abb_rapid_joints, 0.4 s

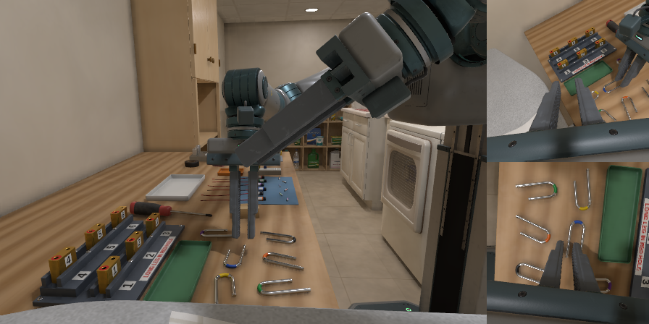R joints 66 -20 -69 58 -123 86 -8, 583 312 43, 4 25 -97, 98 -19 -1, 16. L joints -9 70 24 118 -97 58 -14, 575 481 219, 72 -34 -61, -51 -85 -12, 26. Torso joints 706. Camera 607 830 285, -5 -98 -22, -100 5 -2
T_ROB_R: MoveAbsJ [66.0,-20.1,-69.4,58.2,-122.5,85.6,-8.0], vmax, fine, tool0;
T_ROB_R: g_MoveTo 15.8;
T_ROB_L: MoveAbsJ [-9.3,70.4,23.6,118.3,-96.9,58.4,-14.3], vmax, fine, tool0;
T_ROB_L: g_MoveTo 26.0;
Set_torso [706.1];

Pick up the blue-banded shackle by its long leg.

T_ROB_R: MoveAbsJ [64.7,-21.1,-70.7,54.8,-123.4,83.0,-10.1], vmax, fine, tool0;
